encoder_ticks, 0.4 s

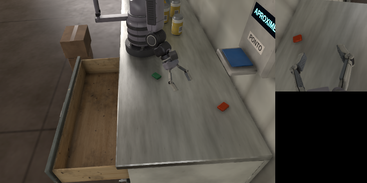R joints -6 49 120 134 35 22, 474 129 304, 51 47 -72, 57 -81 -13, 65. Camera 1031 -39 840, -70 -1 -71, 4 100 -5
1985,2610,3411,3576,2451,2295,65

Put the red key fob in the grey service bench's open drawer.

1856,2745,3371,3778,2605,2122,65
